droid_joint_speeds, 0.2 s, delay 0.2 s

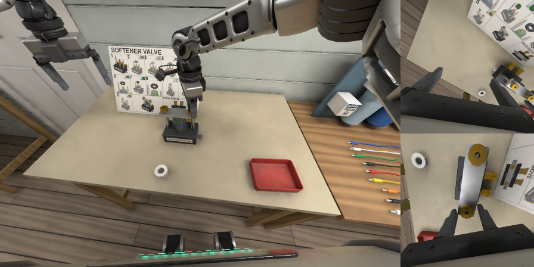R joints 114 -1 -128 70 -51 67 132, 496 9 156, 0 0 -100, 97 22 0, 46. L joints 109 49 -99 74 -80 98 -143, 517 330 259, 0 0 -100, 21 -98 0, 110. Torso joints 426. Base. Head -3 50. Camera 117 -4 474, 64 -3 -77, -5 -100 0

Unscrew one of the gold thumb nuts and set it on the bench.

[0.01, 0.00, 0.00, 0.00, 0.00, 0.01, 0.00, 1.00, 0.00, 0.00, 0.00, 0.00, 0.00, 0.00, 0.00, 0.00, 0.000, 0.000, 0.000, 0.00, 0.00, 0.00]
